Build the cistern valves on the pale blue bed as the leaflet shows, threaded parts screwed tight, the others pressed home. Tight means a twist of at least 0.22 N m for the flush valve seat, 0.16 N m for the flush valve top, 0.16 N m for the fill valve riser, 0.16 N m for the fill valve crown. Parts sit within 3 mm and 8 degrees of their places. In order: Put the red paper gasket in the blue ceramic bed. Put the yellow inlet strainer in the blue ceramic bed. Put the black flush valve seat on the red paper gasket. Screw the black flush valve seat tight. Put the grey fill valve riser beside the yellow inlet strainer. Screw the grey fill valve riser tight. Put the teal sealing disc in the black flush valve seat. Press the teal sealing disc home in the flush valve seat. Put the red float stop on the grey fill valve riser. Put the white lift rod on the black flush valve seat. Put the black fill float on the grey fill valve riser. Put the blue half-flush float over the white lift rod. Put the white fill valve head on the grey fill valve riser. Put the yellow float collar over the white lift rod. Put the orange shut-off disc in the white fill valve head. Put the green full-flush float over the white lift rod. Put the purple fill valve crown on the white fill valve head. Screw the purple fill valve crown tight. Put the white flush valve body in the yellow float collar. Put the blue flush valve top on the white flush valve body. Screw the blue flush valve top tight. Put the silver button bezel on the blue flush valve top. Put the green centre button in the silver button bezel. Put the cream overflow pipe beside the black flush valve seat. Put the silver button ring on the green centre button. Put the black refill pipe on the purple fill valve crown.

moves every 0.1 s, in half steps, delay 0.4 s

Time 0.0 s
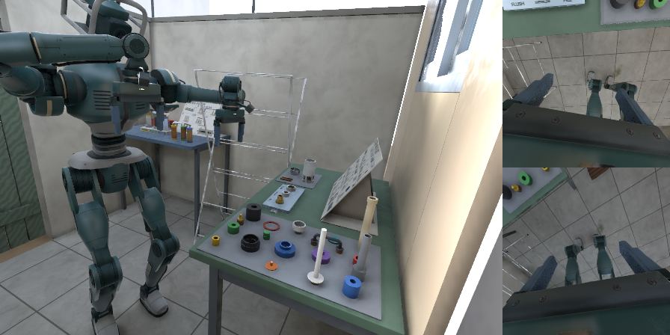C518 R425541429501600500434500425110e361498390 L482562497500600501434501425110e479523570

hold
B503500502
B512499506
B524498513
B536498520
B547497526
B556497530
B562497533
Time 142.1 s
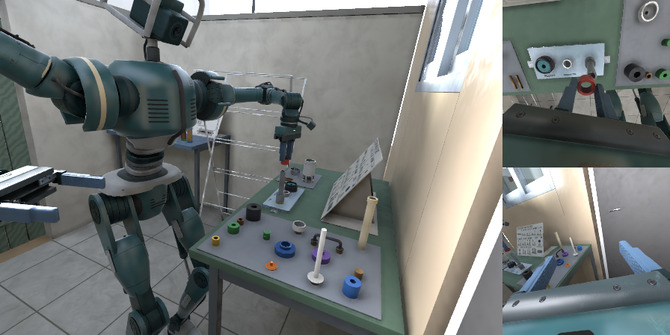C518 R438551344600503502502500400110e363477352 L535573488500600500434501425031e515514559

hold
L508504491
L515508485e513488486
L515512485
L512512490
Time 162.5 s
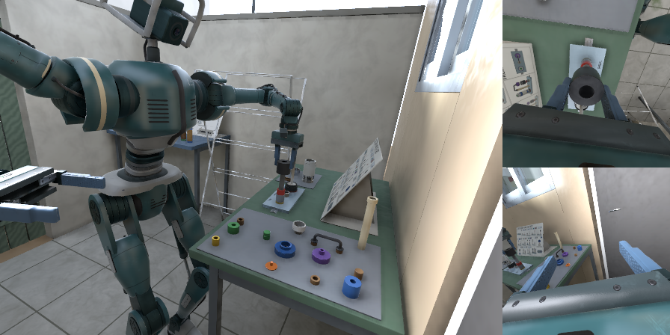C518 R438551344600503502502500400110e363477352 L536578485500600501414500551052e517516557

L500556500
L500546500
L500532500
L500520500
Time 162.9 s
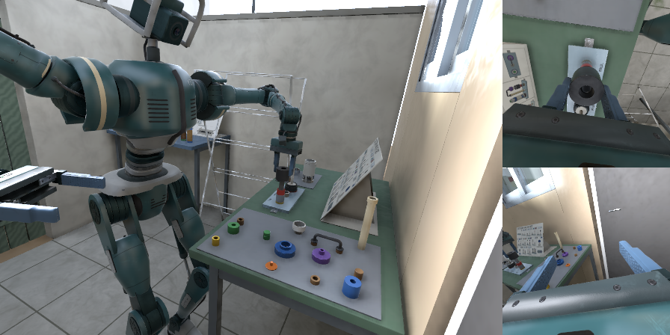C518 R438551344600503502502500400110e363477352 L536586485500600500414500551052e518516557

hold
L500508500
hold
hold
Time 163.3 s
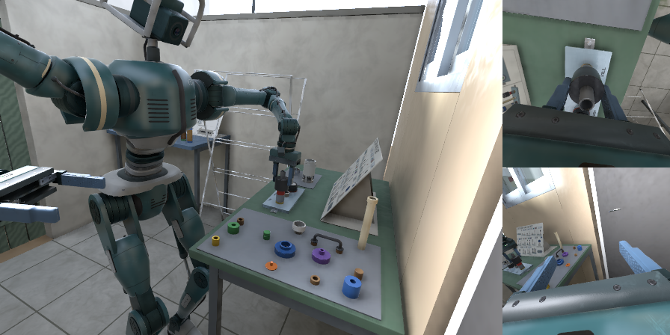C518 R438551344600503502502500400110e363477352 L536595485500600500414500551052e519518555

L500504500500500500514
L500500500
hold
hold
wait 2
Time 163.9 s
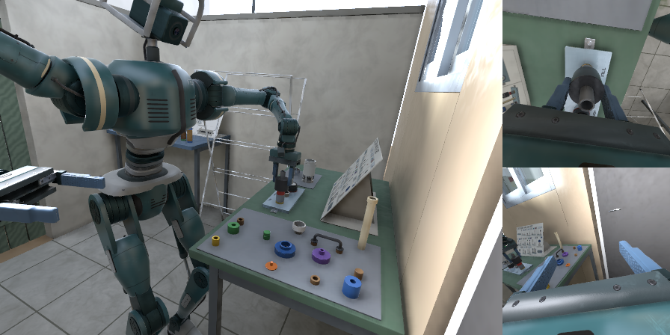C518 R438551344600503502502500400110e363477352 L536595485500600500414500552056e519518555

hold
hold
L500472500
L500442498
L503420486498496502500
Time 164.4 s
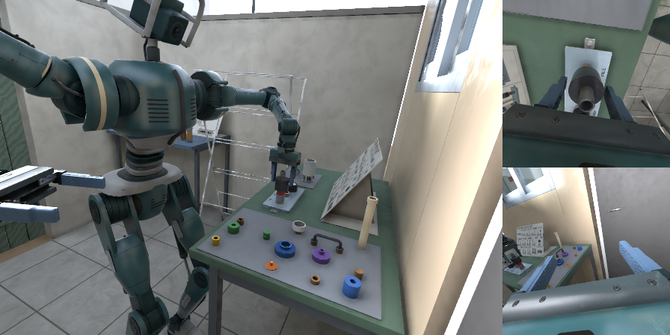C518 R438551344600503502502500400110e363477352 L536595485500600500414500552066e519518555

L507418469495490503492
L515444438491480506500
L523478411486472507500e546480438
L526508395484468509500e550486429
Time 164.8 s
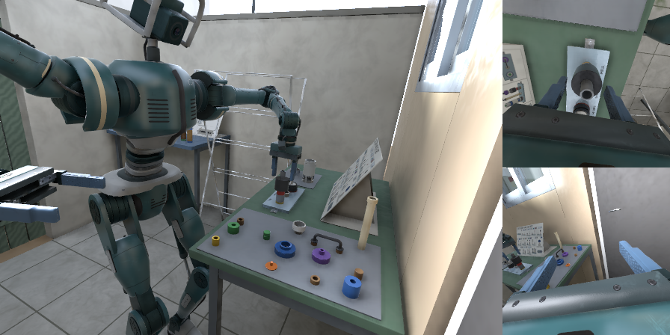C518 R438551344600503502502500400110e363477352 L536587485500600500414500551066e518517556

L527520391482466508500e546494426
L527528391480466506500e540506427
L529528390479466504500e533504431
L529530392479466504500
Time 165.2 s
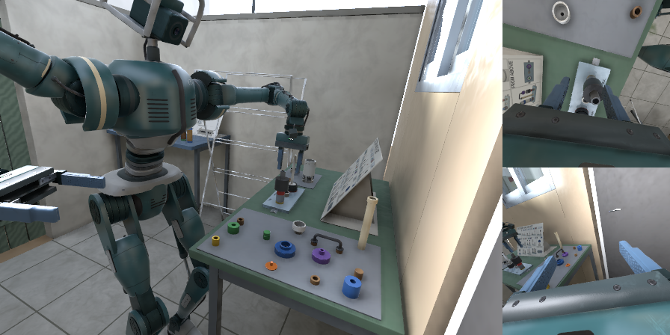C518 R438551344600503502502500400110e363477352 L540577471497600492407500537058e524514550

L531526392479466502500
L531526392480466500500
L533528392480466500500
L533528392480466498500
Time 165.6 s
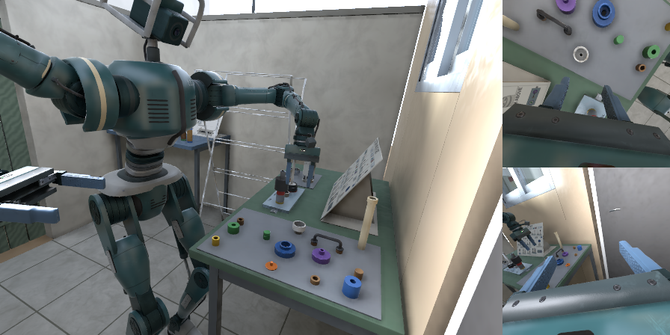C518 R438551344600503502502500400110e363477352 L546583448497597478401500514058e532514534

L533528392480464498500
L533526392480464496500
L534528395481466494500e500522414
L534528395481466492500
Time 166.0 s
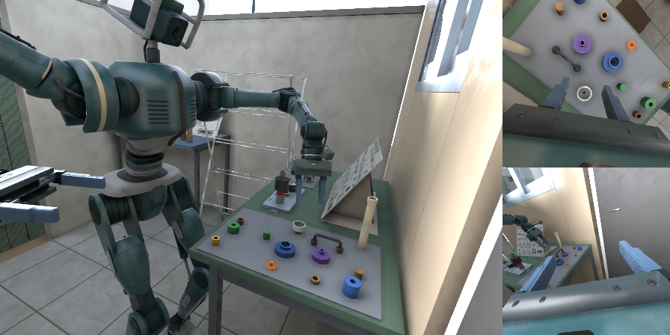C518 R438551344600503502502500400110e363477353 L552588426503593464401500489058e537517519

L536528395481466492500
L536528397481466492500
L536526399482466490500
L531524412486470489500
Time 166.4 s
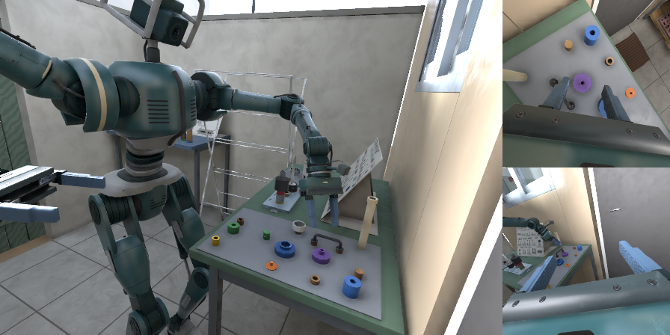C518 R438550344600503502502500400110e363477353 L560594403517588455406500465058e538522501

L523520431489476492500
L514512462493486494500
L507504487
hold
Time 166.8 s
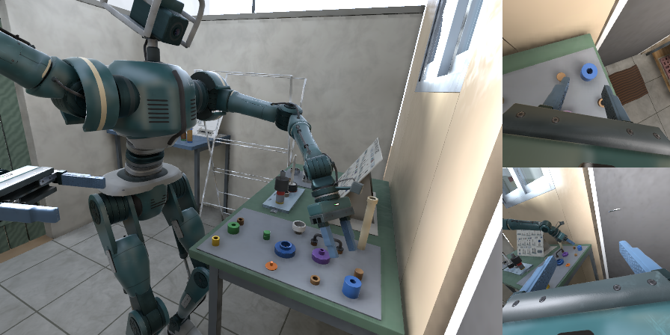C518 R438551344600503502502500400110e363477352 L567599382533580450417500444058e534529481

L502502500
hold
hold
L505514497
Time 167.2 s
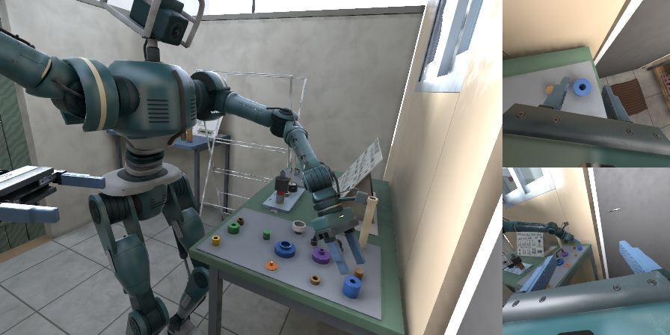C518 R438551344600503502502500400110e363477352 L569600375540577450422500437058e529534471

L509528496
L507544495e484520480
L504548499
L502540500
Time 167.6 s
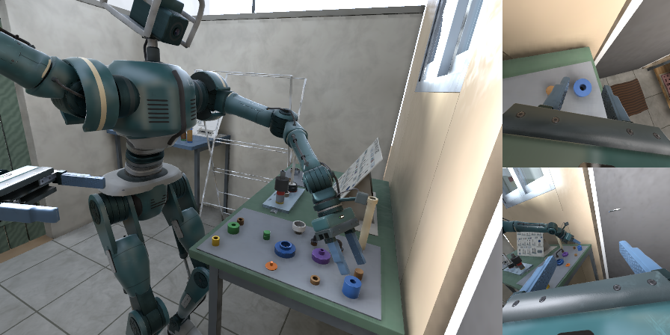C518 R438551344600503502502500400110e363477352 L569601375540577450422500437058e529534471

L500530500500498500460
L500514500500498500460
L500508500500500500460
L502502500500500500460
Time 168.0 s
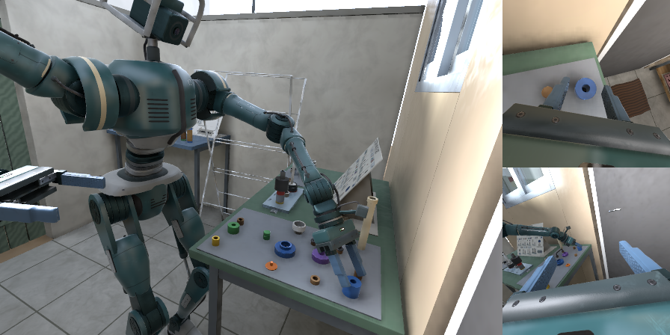C518 R438551344600503502502500400110e363477352 L571610374540577450422500438058e526538468

L500502500500500500462
hold
hold
hold
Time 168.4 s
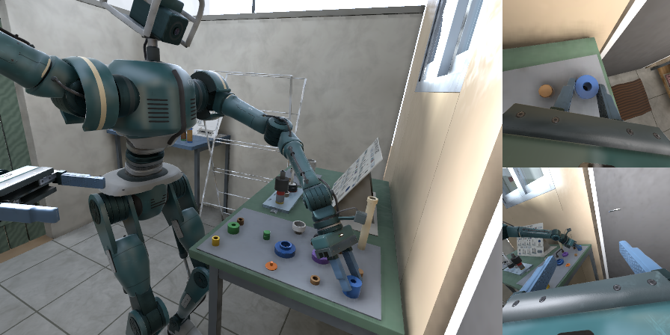C518 R438551344600503502502500400110e363477352 L571612374540577450422500437037e525541467

hold
L498482510
L495460523500502500500
L494448556
L490454586500504500500e551456599
L488462604500504500500e545456618
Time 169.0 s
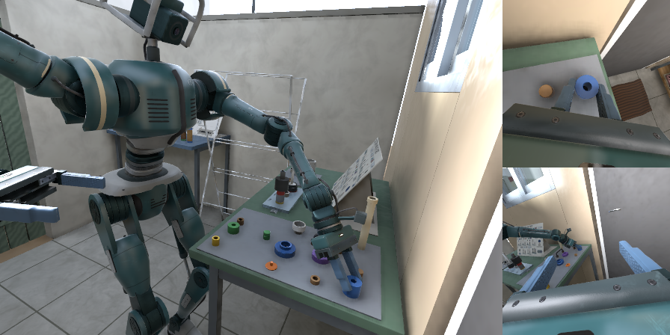C518 R438551344600503502502500400110e363477352 L571612374541577450422500437037e525541466

L488464608500504500500
L487466610500504500500
L487464610500504500500
L487466610502504500500
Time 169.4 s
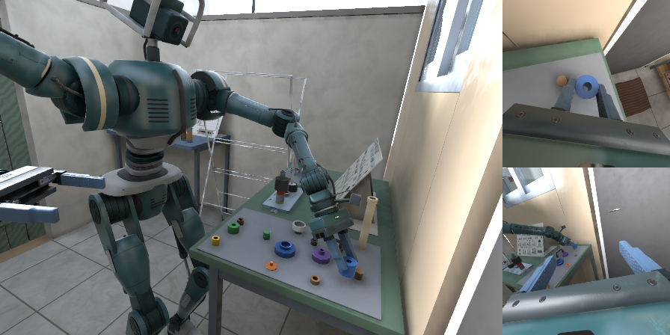C518 R438551344600503502502500400110e363477352 L569604385540576450421500438037e533533481

L488466608502504500500e491466612
L488466608500504500500e481470608
L487466610500504500500e472470613
L487466610500504500500
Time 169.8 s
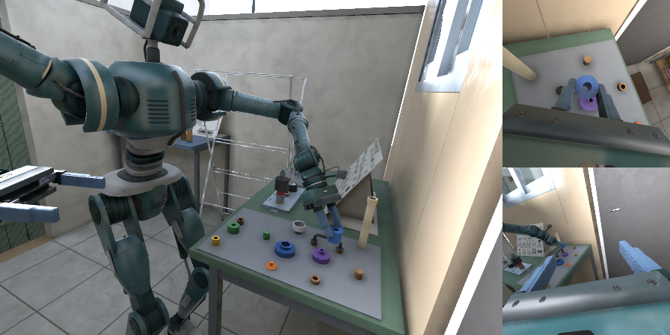C518 R438551344600503502502500400110e363477353 L566597408539576448420500440037e538527505

L487466610500504500500
L488464608500504500500
L487466610500504500500
L488466608500504500500
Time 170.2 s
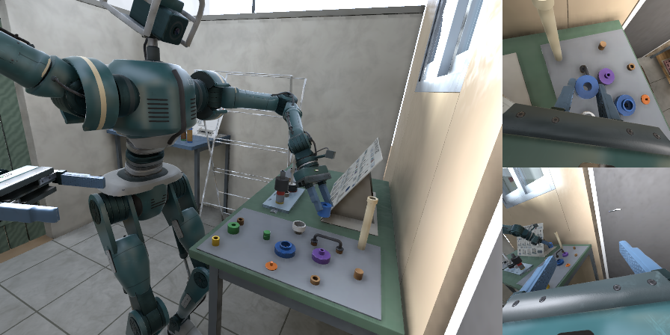C518 R438551344600503502503500400110e363477352 L563590430538576448418501442037e534521529

L489466610500504500500
L489466608500504500500
L489466610502504498500
L487466610502504498500
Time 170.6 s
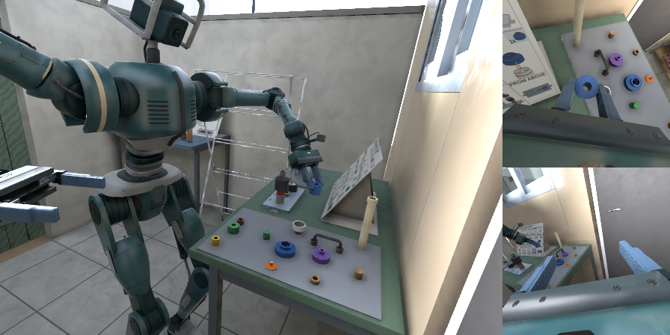C518 R438551344600503502502500400110e363477353 L560582453536576446417500444037e522519552

L489464610500504500500
L489464610500506500500
L489466610
L489466610500504500500
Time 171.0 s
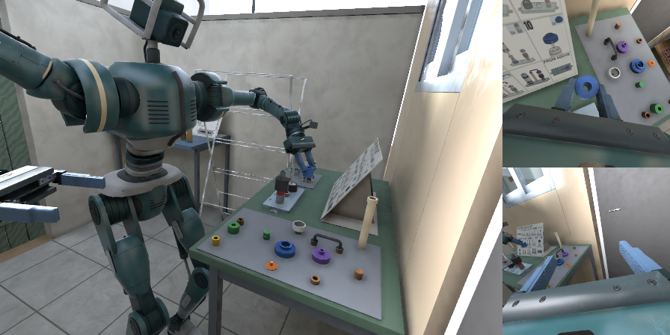C518 R438551344600503502502500400110e363477353 L557576476534577446415500447037e502521570

L489468608500504500500e419522514
L491474592e437522507
L493484570500502500500
L498496540
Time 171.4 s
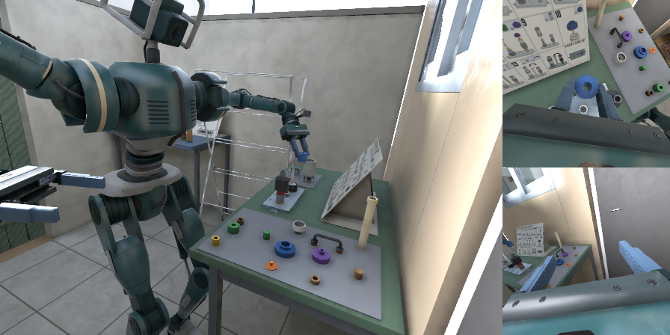C518 R438551344600503502502500400110e363477353 L554568498533577445414500449037e481524579

L501502516
hold
hold
hold
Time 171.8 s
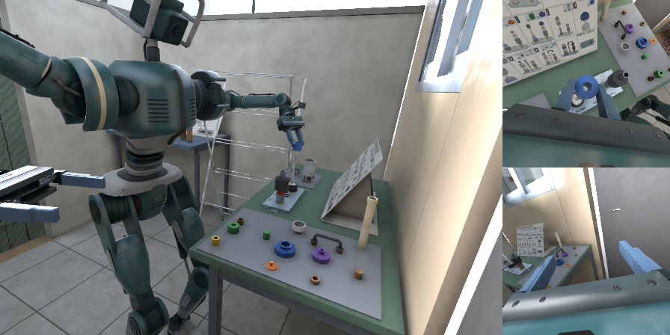C518 R438551344600503502502500400110e363477352 L552563517531577444413500451037e467528581

L496510499
L494520499
L494526499
L498524500
L500520500
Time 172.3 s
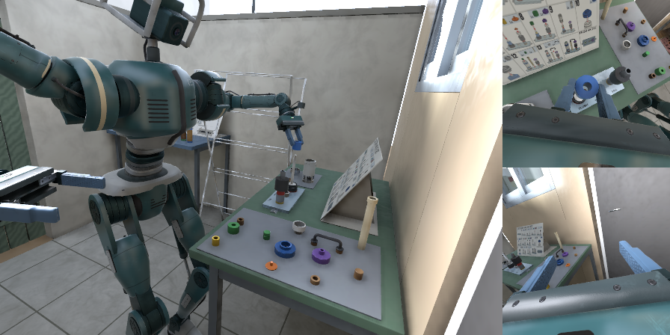C518 R438551344600503502502500400110e363477352 L552563519531577444413500451037e466528581

L502514500
L500512500
L500510500
hold
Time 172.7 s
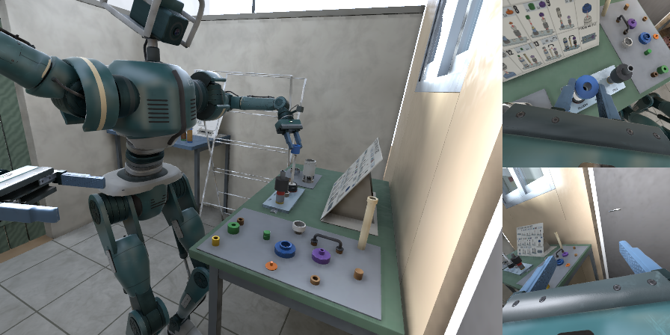C518 R438551344600503502502500400110e363477352 L551568519531577444413500451037e465528581

hold
hold
L500518500
L500540500e498508500
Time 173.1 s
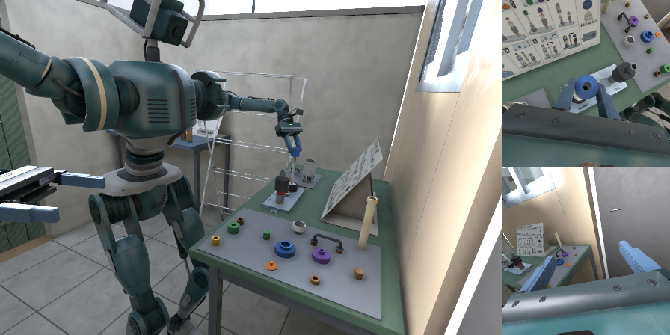C518 R438551344600503502502500400110e363477352 L551571519531577444413500451037e465528581

L500556502e500510498
L502564502e507510497
L502568500
L502570500
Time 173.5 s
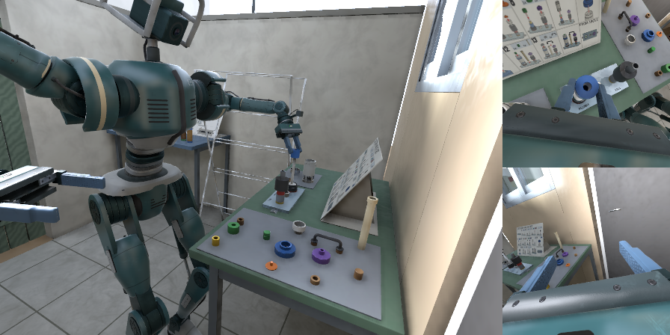C518 R438551344600503502502500400110e363477352 L551574519531577444413500451037e465528581

L500568502
L500566502
L500556502e511514496
L502546502
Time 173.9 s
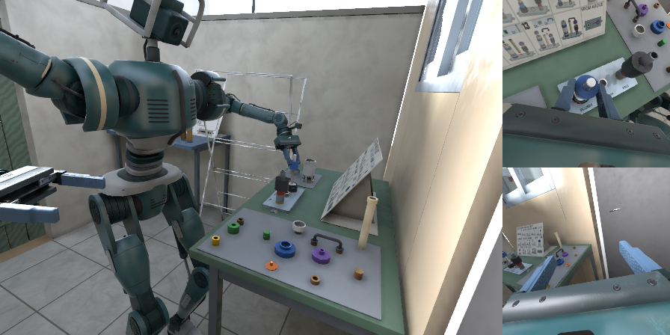C518 R438551344600503502502500400110e363477352 L551587519531577444413500452037e466530581

L500532502
L500522500
hold
hold
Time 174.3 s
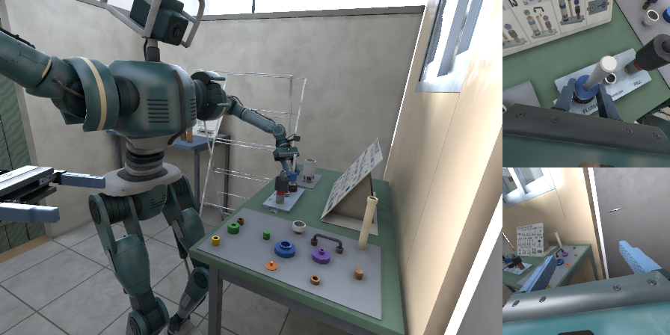C518 R438551344600503502502500400110e363477352 L551600519531577444412500452037e469532580

hold
L500504502500500500513
L500500502
hold
hold
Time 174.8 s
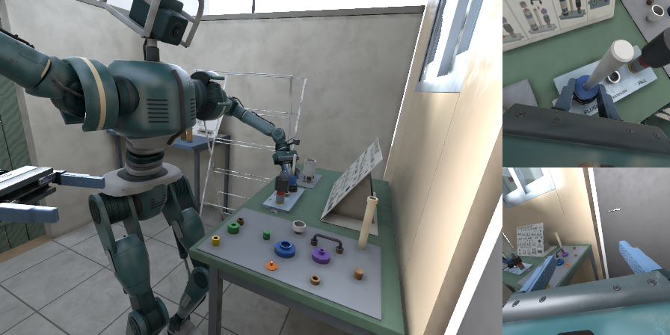C518 R438551344600503502502500400110e363477352 L551603519531577444412500452037e471533580

hold
hold
hold
L500474500
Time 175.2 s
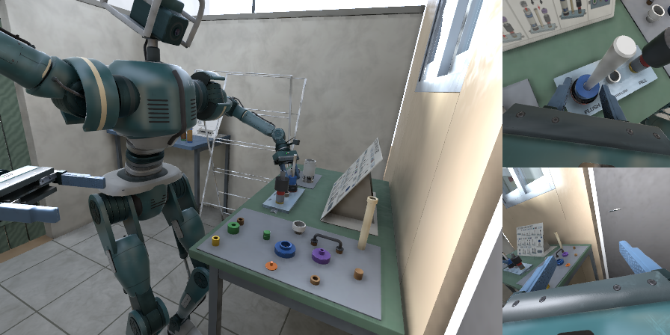C518 R438551344600503502502500400110e363477352 L551603519531577444412500452050e470533580

L498446500
L498418500
L498402500e479488504
L500392498e483492503
L499396494502500500500e491492502
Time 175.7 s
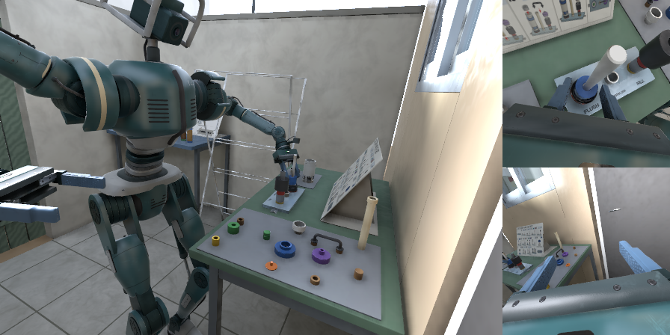C518 R438551344600503502502500400110e363477352 L551600519531577444412500452050e470533580

L498418469507502504500
L496446440513502507512
L498484414516500510500
L498514403518500512500
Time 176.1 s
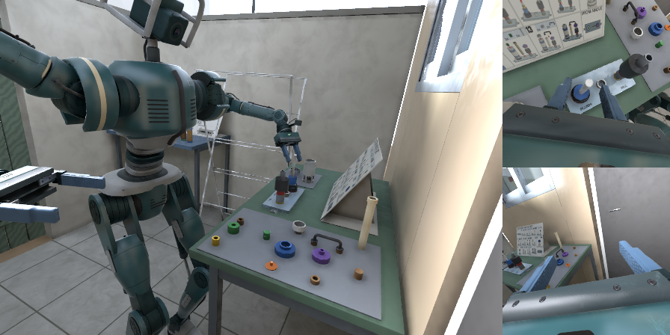C518 R438551344600503502502500400110e363477352 L551579519531577444413500451050e465530581

L497530399520500512500
L495534399520500512500
L494538401520500512500
L496542403520500512500
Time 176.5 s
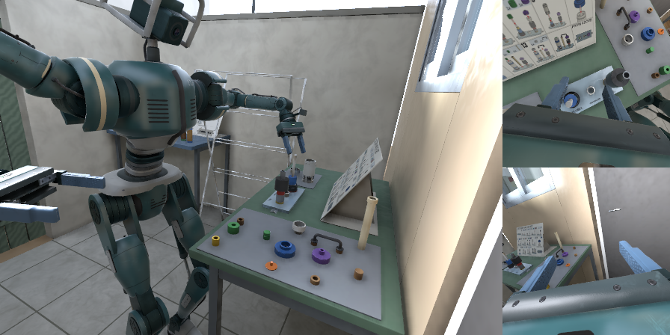C518 R438551344600503502502500400110e363477352 L550570506527583452413500451062e474524580

L497544405520500510500
L497546407520500510500e608492404
Re498500498 L495548407518500512500e598490392
L495548407518500512500
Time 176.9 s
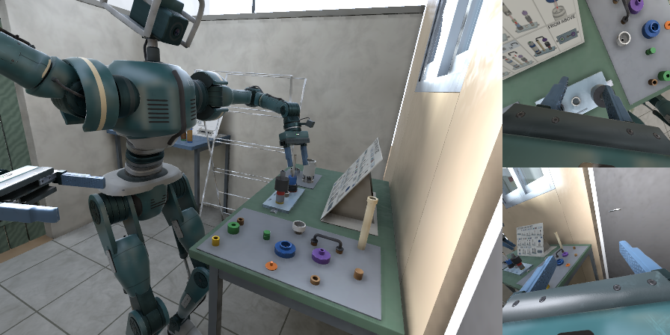C518 R438551344600503502502500400110e363477352 L550578485519592465412500452062e499519571

L497548407518500510500
L495548407520500510500
L495548405520500510500
L495546409518500512500
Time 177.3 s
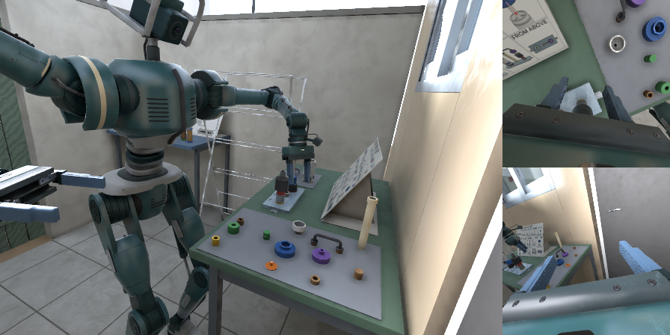C518 R438551344600503502502500400110e363477352 L549588466512597478413500452062e522518551

L496538422514500509500e519512390
L498528440511500506500
L499514467
L498504489502500500500
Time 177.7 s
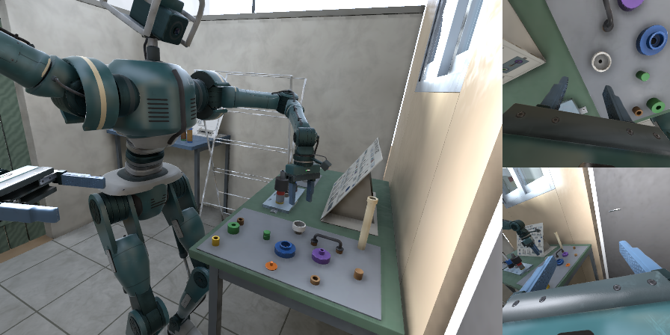C518 R438551344600503502502500400110e363477352 L549598446504600493413500451062e536520524

L500500500
hold
L500502500
L502512502
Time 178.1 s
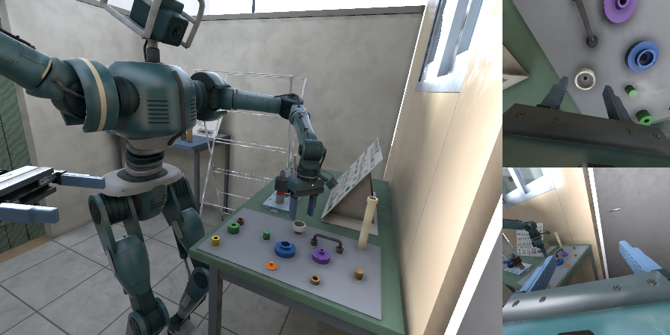C518 R438551344600503502502500400110e363477353 L548603436500600500413500451062e538522506

L501526506
L499538506
L499542504
L500534500
L500524500500500500460
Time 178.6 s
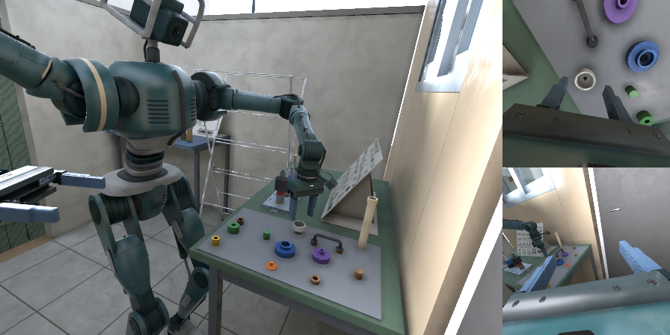C518 R438551344600503502502500400110e363477353 L548604436500600500413500451062e538523506

L500514500500500500460
L500508500500500500460
L500504500500500500460
L500502500500500500490
